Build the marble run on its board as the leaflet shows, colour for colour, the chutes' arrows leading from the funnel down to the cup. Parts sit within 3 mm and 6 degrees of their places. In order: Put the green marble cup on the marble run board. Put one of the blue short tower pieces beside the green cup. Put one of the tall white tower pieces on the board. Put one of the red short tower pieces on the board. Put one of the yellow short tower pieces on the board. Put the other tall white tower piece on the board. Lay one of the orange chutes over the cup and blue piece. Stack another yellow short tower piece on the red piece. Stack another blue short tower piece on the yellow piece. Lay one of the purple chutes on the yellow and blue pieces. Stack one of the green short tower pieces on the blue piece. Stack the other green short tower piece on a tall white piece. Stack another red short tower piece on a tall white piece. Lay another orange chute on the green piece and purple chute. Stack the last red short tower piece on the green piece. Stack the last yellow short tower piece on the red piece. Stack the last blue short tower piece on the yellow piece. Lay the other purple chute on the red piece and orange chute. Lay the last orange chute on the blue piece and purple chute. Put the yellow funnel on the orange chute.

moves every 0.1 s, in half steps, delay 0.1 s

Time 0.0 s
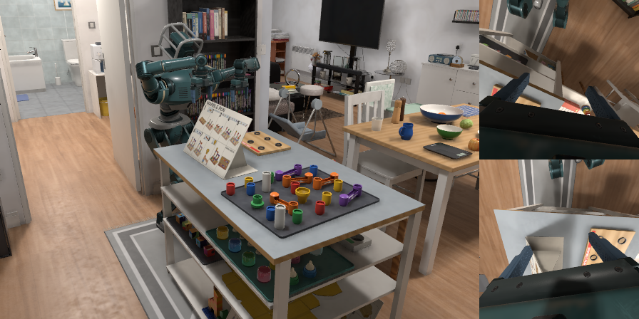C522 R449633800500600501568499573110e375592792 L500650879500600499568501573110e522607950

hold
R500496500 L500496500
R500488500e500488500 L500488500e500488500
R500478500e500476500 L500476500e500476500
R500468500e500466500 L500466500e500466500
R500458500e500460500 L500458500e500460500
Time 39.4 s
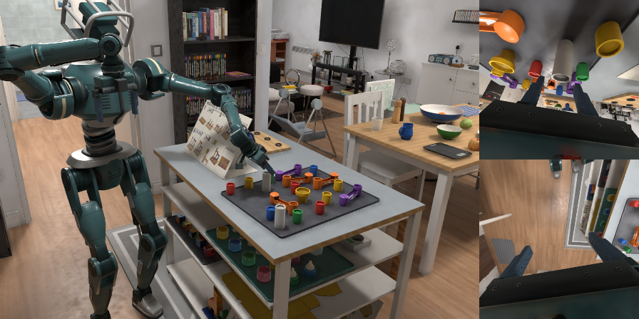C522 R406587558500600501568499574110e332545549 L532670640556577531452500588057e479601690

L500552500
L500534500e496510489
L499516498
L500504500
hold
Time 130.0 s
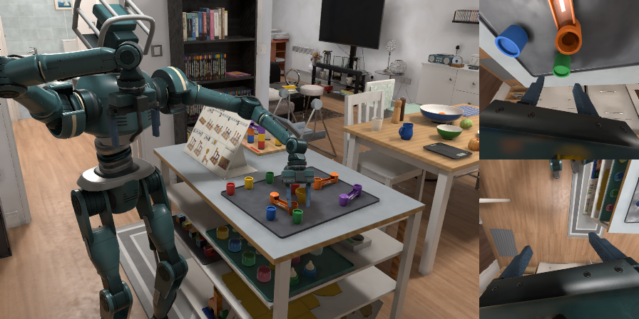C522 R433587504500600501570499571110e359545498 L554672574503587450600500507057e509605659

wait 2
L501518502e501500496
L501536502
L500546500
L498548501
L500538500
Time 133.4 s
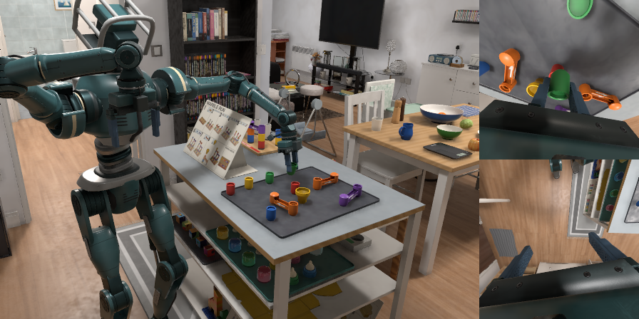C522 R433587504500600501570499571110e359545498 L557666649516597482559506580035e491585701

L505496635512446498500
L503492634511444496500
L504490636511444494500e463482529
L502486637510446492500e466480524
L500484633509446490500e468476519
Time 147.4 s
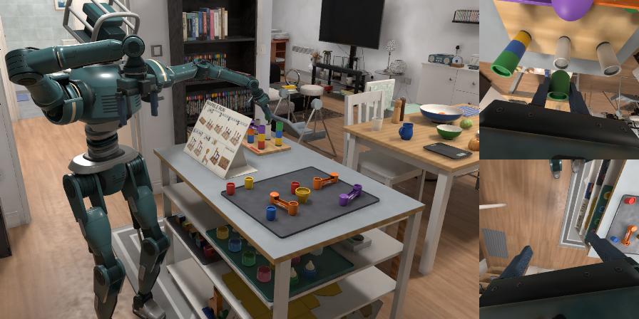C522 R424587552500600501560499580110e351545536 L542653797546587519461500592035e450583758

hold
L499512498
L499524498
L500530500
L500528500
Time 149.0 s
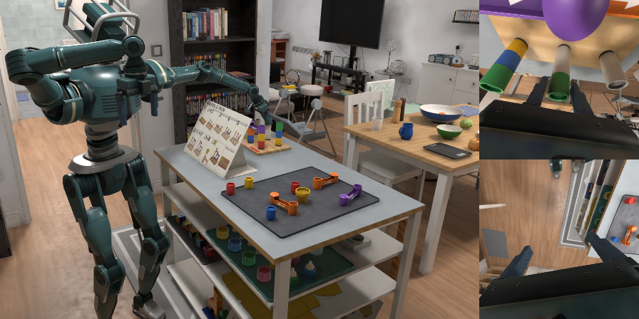C522 R424587552500600501560499580110e351545536 L542662796546587519461500592055e453586756

hold
hold
L500486500
L500462500
L503440484500502500500
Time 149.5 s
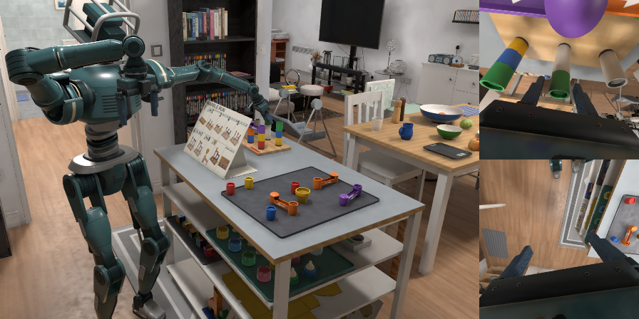C522 R424587552500600501560499580110e351545536 L542659796546586520461500592056e453585756

L510428454
L520436422499504498500
L528462394499506498500
L534486375499506498500
L534498368499506498500
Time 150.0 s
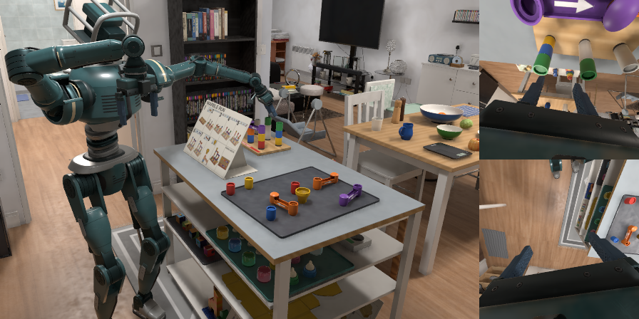C522 R424587552500600501560499580110e351545536 L548644773548586517465500594056e448580759

L533502371499508498500
L533502371499508496500
L534502368499508496500
L533500371501508497500
L531500372501508497500
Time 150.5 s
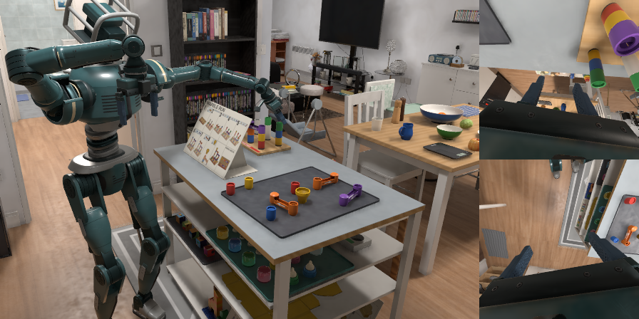C522 R424587552500600501560499580110e351545536 L557645738551585514472501596056e458586752

L528500370499510496500
L519502369499510496500
L508500368501508496500e542516450
L495500367501510496500e533512455
L479498370501510496500
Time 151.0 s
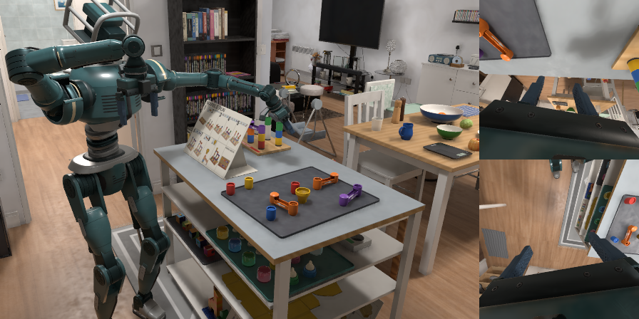C522 R424587552500600501560499580110e351545536 L561644701555583510481502598056e469593739

L458502375501510496500
L443500382501508496500
L429500389501508496500
L417500397501510496500
L407500411501510497500e510506480
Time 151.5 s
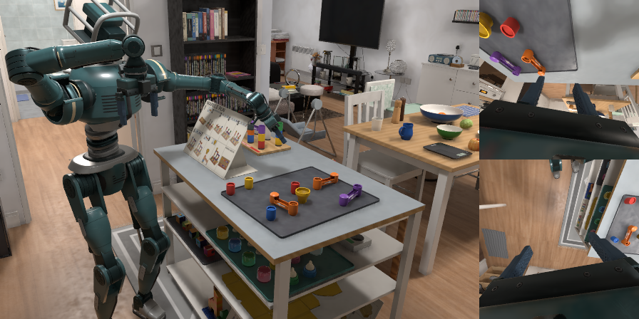C522 R424587552500600501560499580110e351545536 L544644670559580506489501599056e474597731

L398500416499508498500e511506477
L395500419499508496500e513514468
L394502422501508497500e516518459
L392502424501506497500e519520443
L394504424501506497500
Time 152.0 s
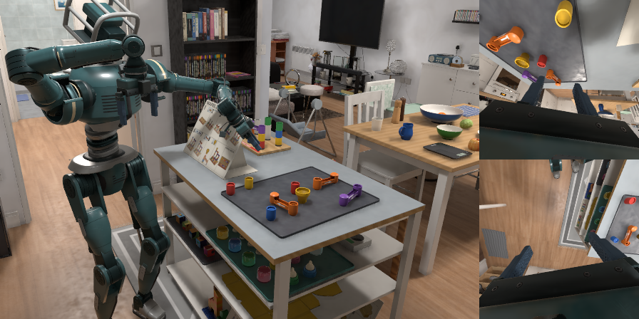C522 R424587552500600501560499580110e351545536 L515644647562578502496501600056e478601721

L402526428501506497500
L413560436501506497500
L436586454501506497500
L461600473e490546463
L479592488500502500500e490534482
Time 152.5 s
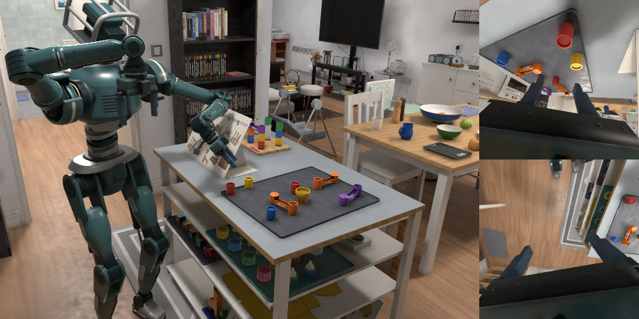C522 R424587552500600501560499580110e351545536 L495662633564577500501500600056e478613705

L492566494
L497540499
L500518500
hold
hold
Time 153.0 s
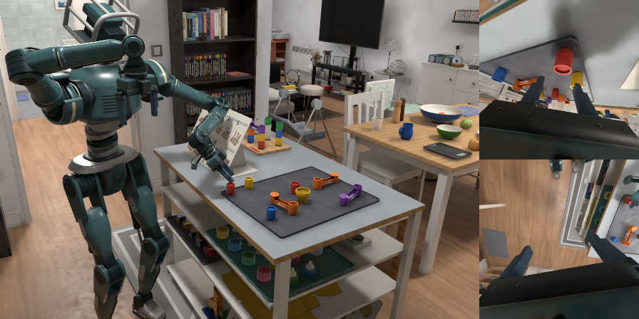C522 R424587552500600501560499580110e351545536 L494672632564577499501500600056e477617704

L501520502
L501542502
L500552500
L500550500
L500540500
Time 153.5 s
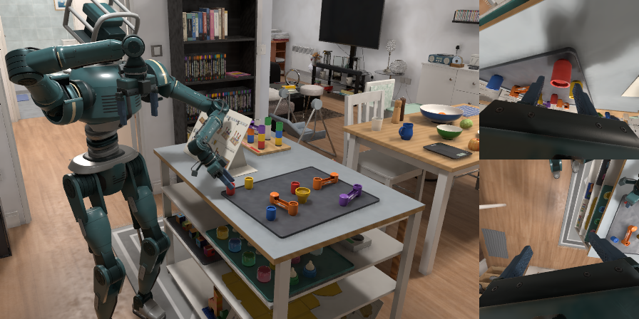C522 R424587552500600501560499580110e351545536 L494682632564577500501500600056e475621703

L498528501
hold
L500504500
L500500500500502500468
L500500500
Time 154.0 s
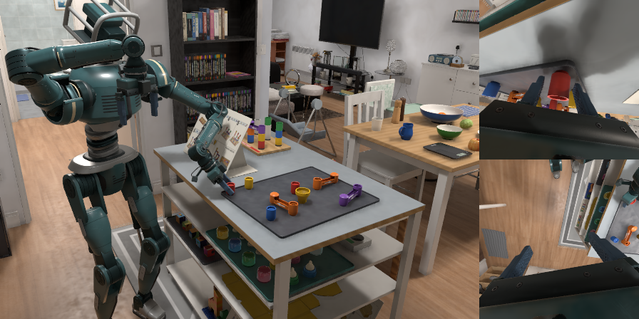C522 R424587552500600501560499580110e351545536 L494686632564577499502500600051e474623703

hold
hold
hold
hold
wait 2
L500474500e508486499
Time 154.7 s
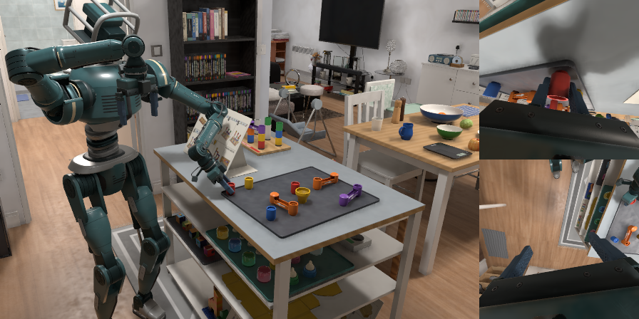C522 R424587552500600501560499580110e351545536 L494685632564577499502500600035e474623703

L500446500500498500500e514474504
L506416504500496500500e516464509
L515396514500494500500e516456518
L530388528499492503500e517448530
L546392544499490503500e513444544
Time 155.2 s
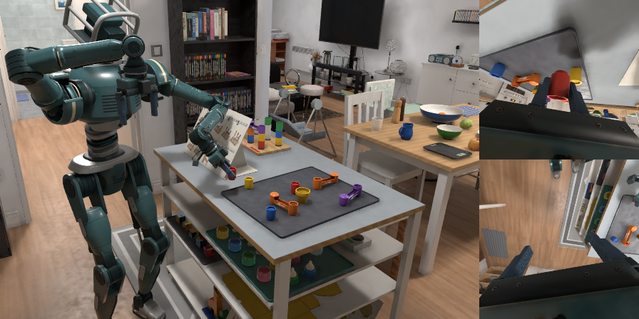C522 R424587552500600501560499580110e351545536 L497662635564577501498501600035e478612708

L562410559501488502500e505446558
L575426574501488502500e495448567
L584442581501488502500e488452572
L589450584501486502500
L589454584501486502500
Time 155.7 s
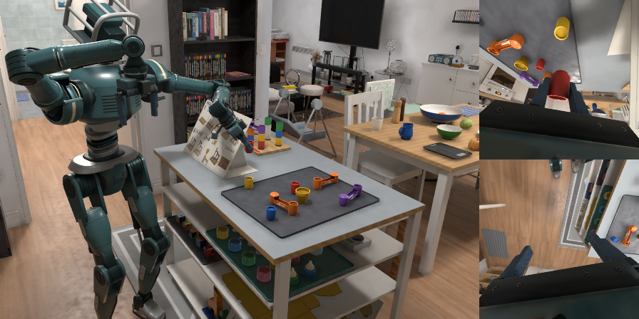C522 R424587552500600501560499580110e351545536 L518643655561579508487500599035e476599725

L588452586501486502500
L586454587501486502500
L585454590500486500500
L579458596500484500500
L571462603500484500500
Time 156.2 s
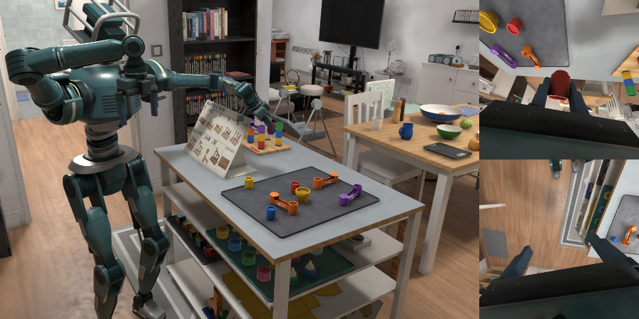C522 R424587552500600501560499580110e351545536 L541630680558580516473500596035e472592736

L561468612500484500500
L548474619500484500500
L535482628500484500500
L521490630502484499500
L506498631502484499500
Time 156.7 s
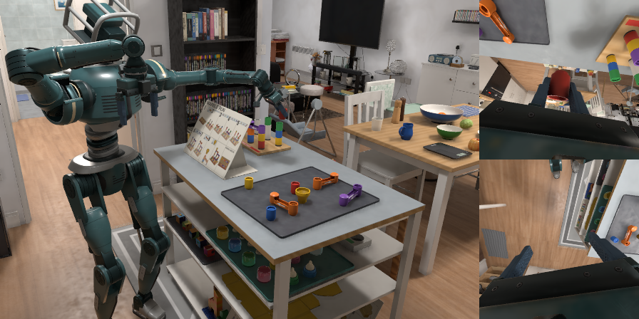C522 R424587552500600501560499580110e351545536 L552624710555580523461500592035e466589744

L492504633502482499500
L481510633502482499500
L474514629502484499500
L469516627500486500500e444476542
L467518627500486500500
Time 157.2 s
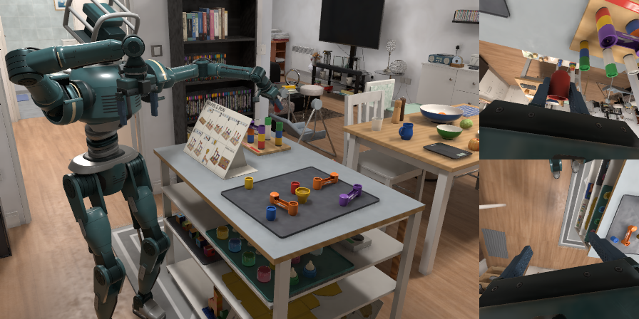C522 R424587552500600501560499580110e351545536 L548627746551579533447499585035e453582756

L467518627501486497500
L466520625501486497500
L467518627502486499500
L467518627502488499500
L467518627501488497500
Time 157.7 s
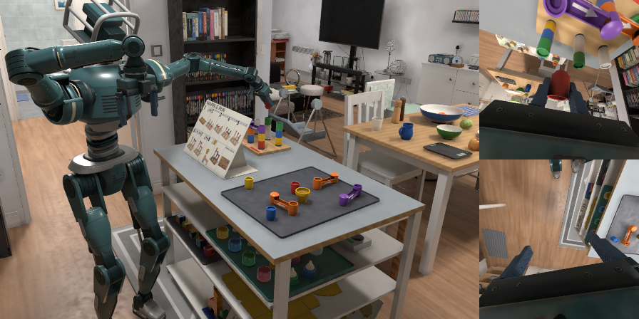C522 R424587552500600501560499580110e351545536 L538632784547578540435499576035e438576764

L467518627501488497500e480506509
L468524625501490497500e491512505
L471536620501492497500
L475556595502492499500
L483570569502494499500
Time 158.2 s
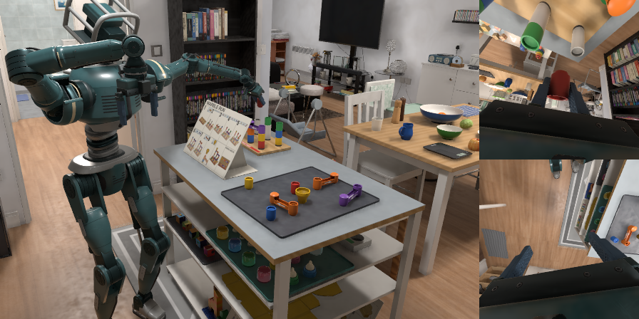C522 R424587552500600501560499580110e351545536 L529642816545577545428501570035e438579764

L491562537502496499500
L496546514
L500526500
L501510497
hold
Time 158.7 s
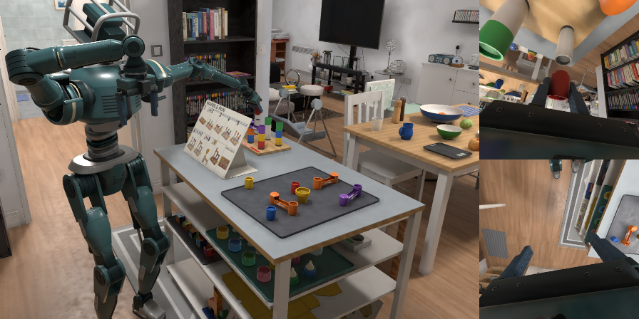C522 R424587552500600501560499580110e351545536 L528652822544577547427500569035e443582762

hold
hold
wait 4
L499512498
L497526499
L498532501
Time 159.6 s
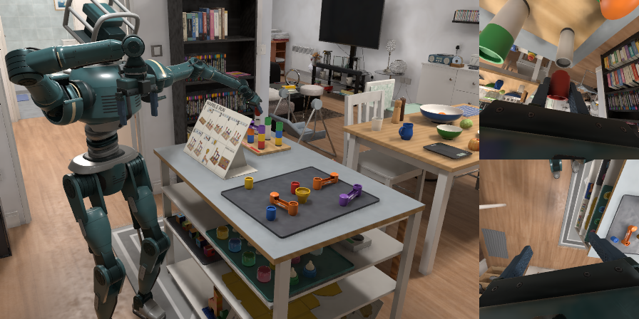C522 R424587552500600501560499580110e351545536 L528655821544577547427500569035e444583762

L500530500
L501524497
L500516500
L498512501
L500508500
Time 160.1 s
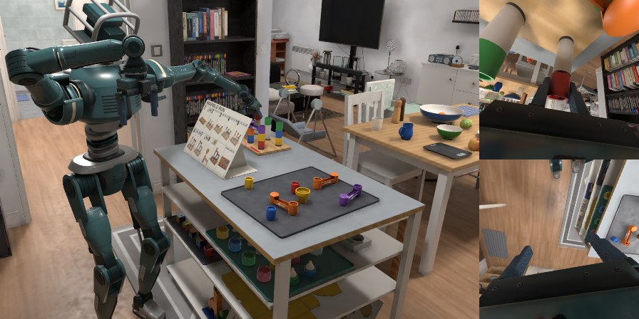C522 R424587552500600501560499580110e351545536 L528661821544577547427500569035e447585760

hold
hold
hold
L500502500500502500521
hold
L500500500500500500500
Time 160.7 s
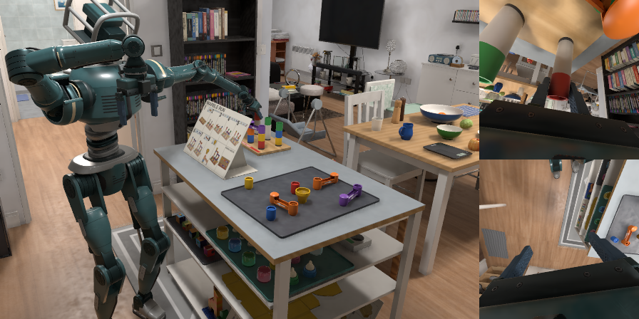C522 R424587552500600501560499580110e351545536 L528662821545576547428500569045e447585760

hold
L498500501
hold
L500488500
L500462500
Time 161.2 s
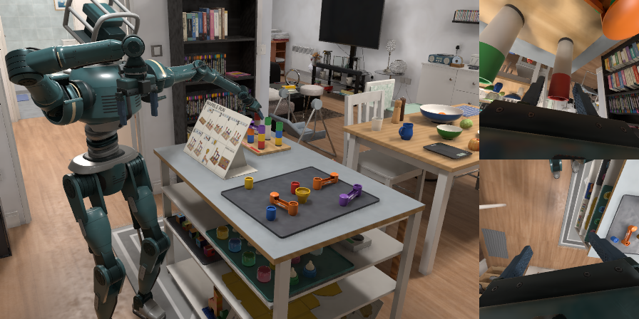C522 R424587552500600501560499580110e351545536 L528661821545576547428500569056e447585760

L502440482499502503500
L512428454498508507500
L524436422499514509493
L534462394499518511500
L538486375499520511500
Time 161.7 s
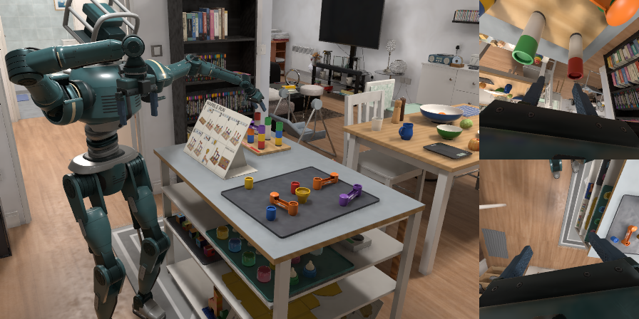C522 R424587552500600501560499580110e351545536 L533645805544580542434496575049e440579764

L540500368498522511500
L539502371498524513500
L540502368498526513500
L538504369496528514500
L538504367496530514500
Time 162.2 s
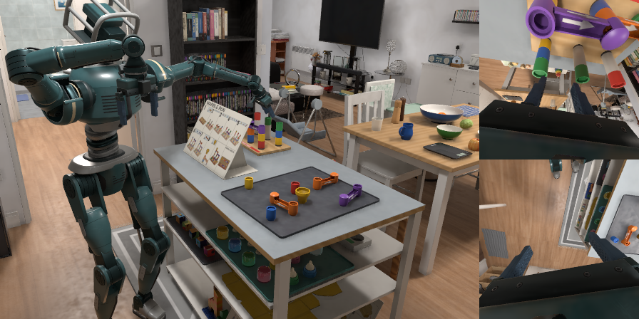C522 R424587552500600501560499580110e351545536 L544645769542586530455491589049e448581760

L538502369496532512500
L538502369495534510500
L538502369495534510500
L538502367497536509500
L537502365497536509500e555516445
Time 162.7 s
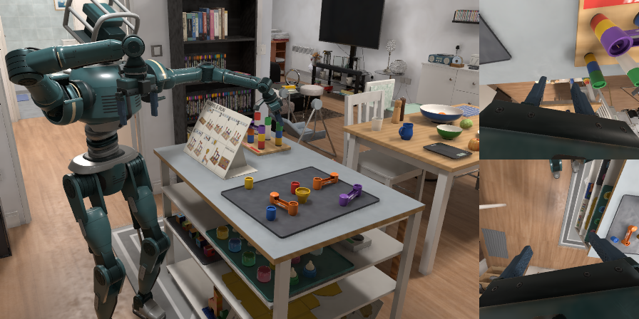C522 R424587552500600501560499580110e351545536 L554645733540591514486491599049e461588749

L534502368494536508500
L531502365494538506500
L522508366495538504500
L515506364494536502500
L509508364494536502500
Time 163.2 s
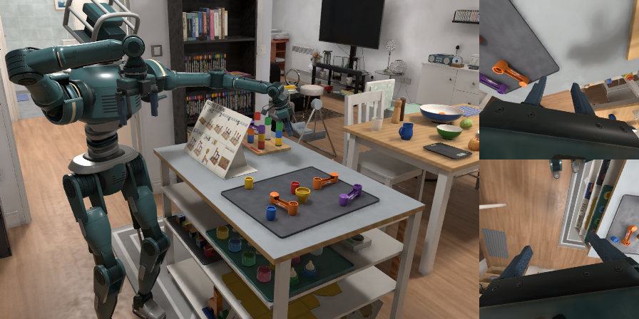C522 R424587552500600501560499580110e351545536 L561647696537593496522496598049e474592732

L503510364494536500500
L497512366493536498500
L488514365493536498500e522508440
L482516365495534497500
L474516367494532496500
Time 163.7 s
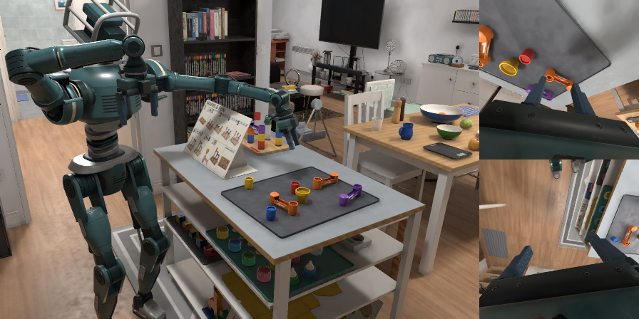C522 R424587552500600501560499580110e351545536 L560650659533592479553500585049e481595715

L468520367494530496500
L467522372494528494500
L465520370494528494500
L464522373494524494500e504512429
L463528371494522496500
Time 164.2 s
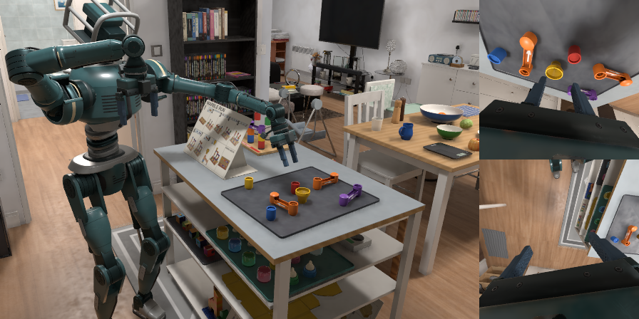C522 R424587552500600501560499580110e351545536 L551656623531589466574501568049e483600696

L468540386496520495500
L471558406496516495500
L481562439496510495500
L492552471
L499534492
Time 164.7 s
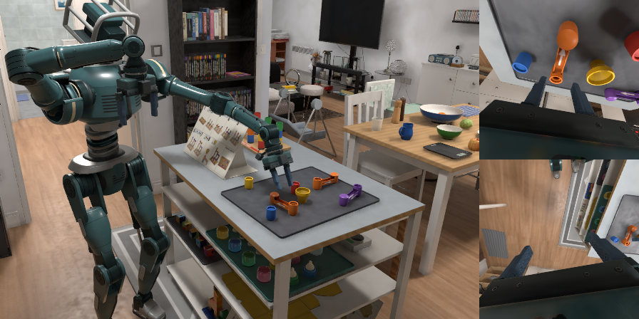C522 R424587552500600501560499580110e351545536 L545670601529587460581500558049e479608678

L500518500
L500506500
hold
hold
L499522503
L499546503
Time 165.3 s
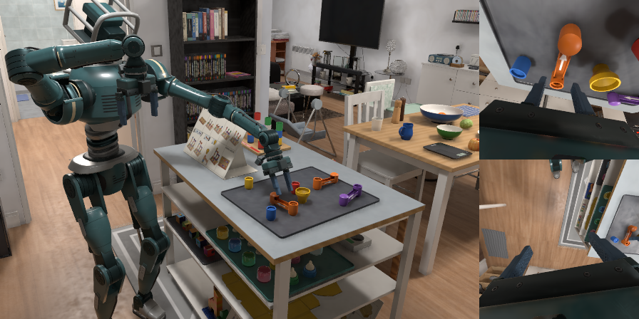C522 R424587552500600501560499580110e351545536 L545672601530586459581500558049e478610677

L500558500
L499556498
L498546501
L500528500500498500500
L500514500
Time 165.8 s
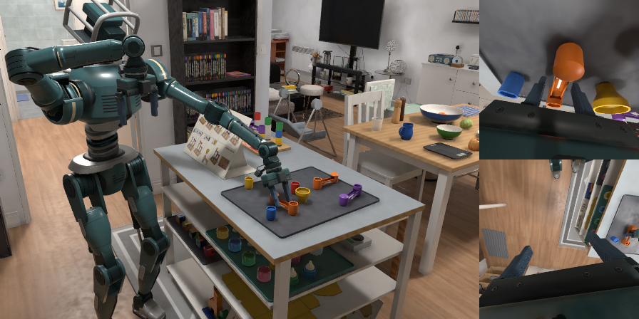C522 R424587552500600501560499580110e351545536 L545686601529587460581500558049e474615669

L500504500500500500500
hold
L502500499500500500464
hold
hold
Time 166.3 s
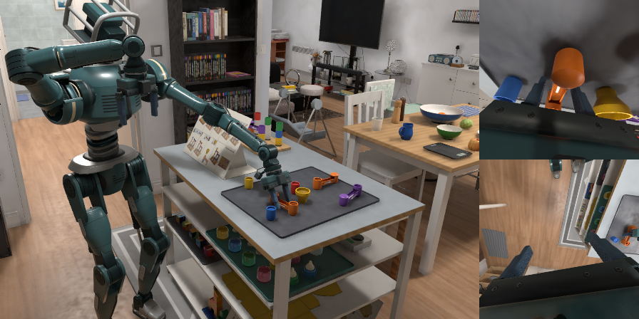C522 R424587552500600501560499580110e351545536 L545687601529587460581500559041e473615668

hold
hold
hold
hold
hold
L500474500
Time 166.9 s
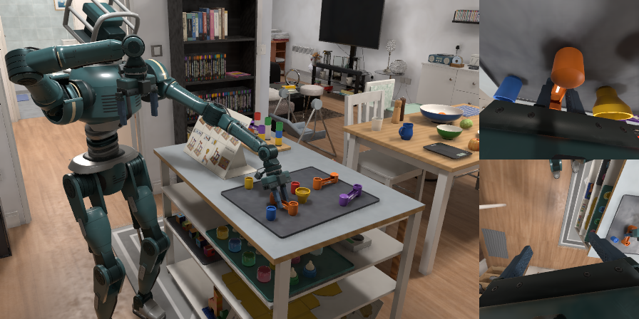C522 R424587552500600501560499580110e351545536 L545687601529587460581500559025e473615668

L501446504500498500500
L506422523501492502500e535460566
L512412547502486506500e535450573
L523424581504482507500e526456582
L533444609504478507500e519468587
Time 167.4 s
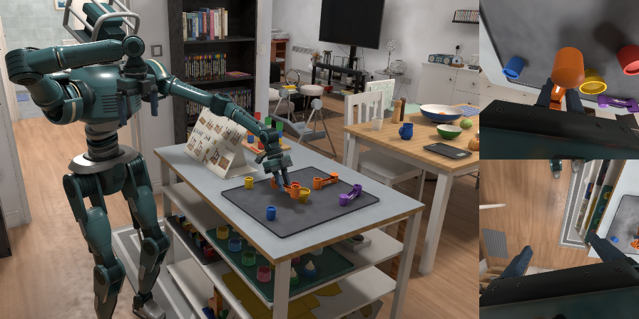C522 R424587552500600501560499580110e351545536 L547668611531588464575501566025e481606686

L535466623503474508500e510478585
L536476627503472508500e503480579
L536482627504470507500
L537482629506468504500
L531482631506466504500
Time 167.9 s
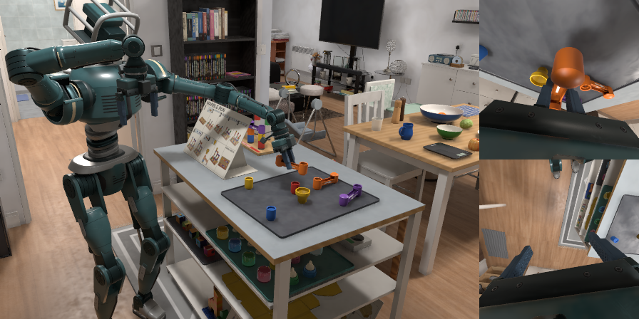C522 R424587552500600501560499580110e351545536 L557661646534591476554502584025e482600707

L527482630504466505500
L521480630503464503500
L516480634504462501500e482478565
L507478633504462499500e477474569
L498478632504462499500
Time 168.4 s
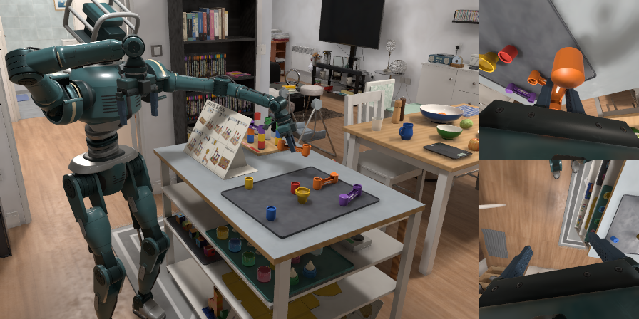C522 R424587552500600501560499580110e351545536 L562655682538592491522500598025e477595725

L491478630504464499500
L485478632503464497500
L478478630503464497500
L472476630503466495500
L465474628500466494500
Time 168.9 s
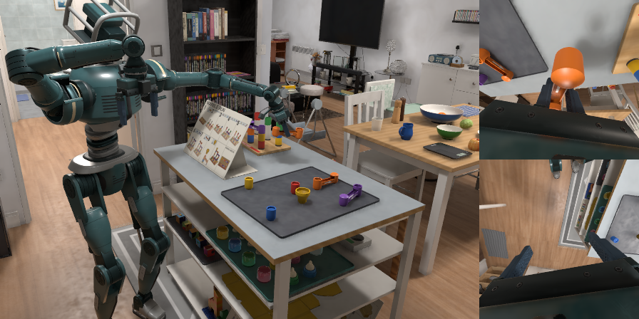C522 R424587552500600501560499580110e351545536 L558650714540591506491498600025e469591740

L460476625500468494500
L457476624502470493500
L457476624502472493500
L457476624500476494500
L457480622500478494500e445478537
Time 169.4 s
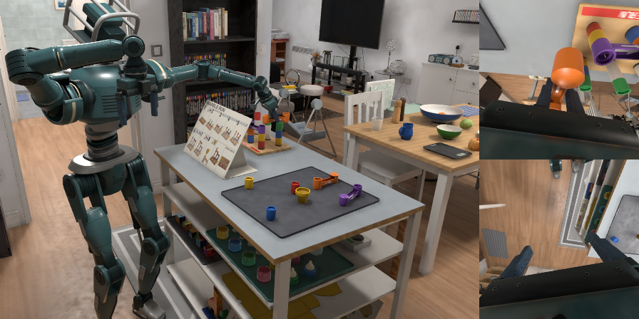C522 R424587552500600501560499580110e351545536 L545643752543588519461499592025e449582759

L460488615501482496500
L466500598501486496500
L476516567501492497500
L489524535
L496518512
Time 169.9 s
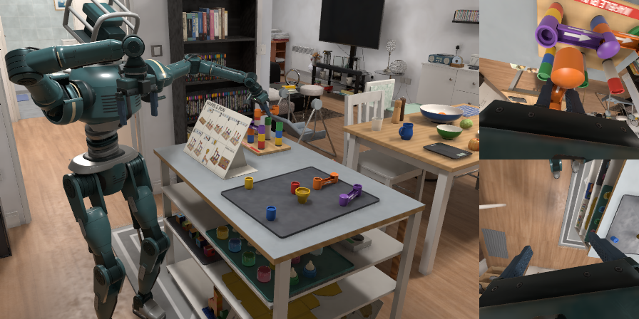C522 R424587552500600501560499580110e351545536 L537644775544587524451500587025e440578763

L499508503
hold
L500500500
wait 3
L509500484500498500500
L521504468
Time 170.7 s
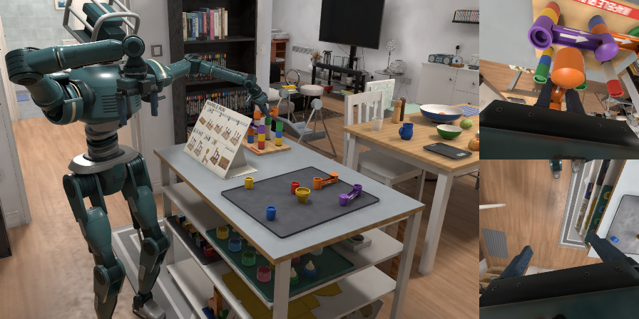C522 R424587552500600501560499580110e351545536 L537646775544587524451500587025e441579763

L526510459
L525512462
L517514475
L507516489
L501518497
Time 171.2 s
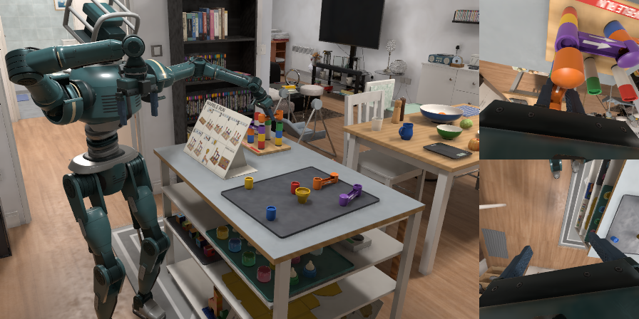C522 R424587552500600501560499580110e351545536 L543649766543587525451500587025e447581760

L501520497
L499518498
L500514500
L500510500
L500508500
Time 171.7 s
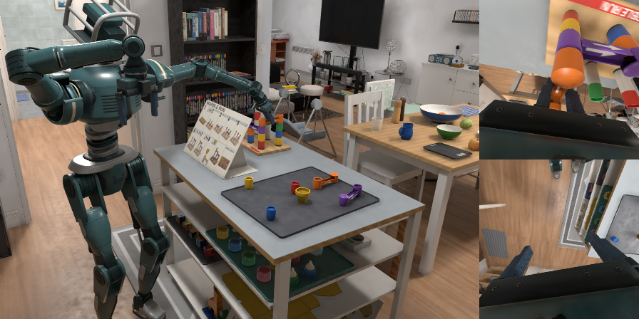C522 R424587552500600501560499580110e351545536 L543653766543587525451500587025e448582759

hold
hold
hold
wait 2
L500502500500500500524
hold
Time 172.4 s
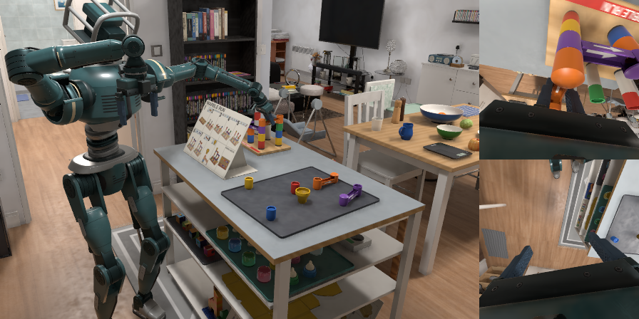C522 R424587552500600501560499580110e351545536 L543654766543587524451500587025e449582759

hold
hold
hold
hold
L500486500
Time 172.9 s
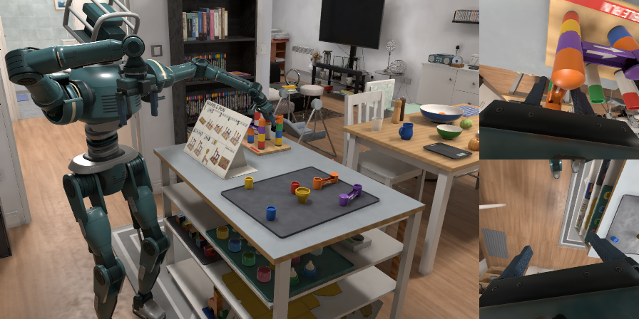C522 R424587552500600501560499580110e351545536 L543654766543587524451500587049e449582759

L501462502
L506440487
L517428463500504500500
L530448431501510502508
L543490401499512503500
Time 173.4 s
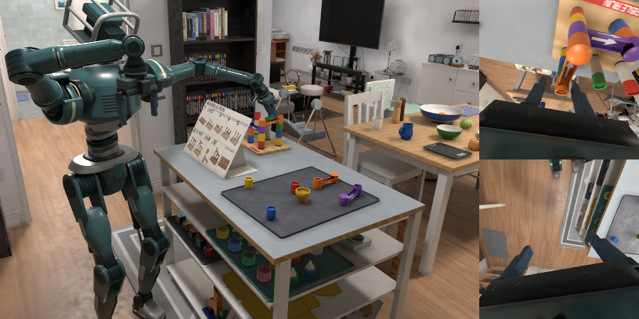C522 R423587552500600501560499580110e351545536 L546640758544587523454500589053e449582759

L550522384499514503500
L550536378501516502500
L546538379500518500500
L541536378498520501500
L536534376498520501500e549522439
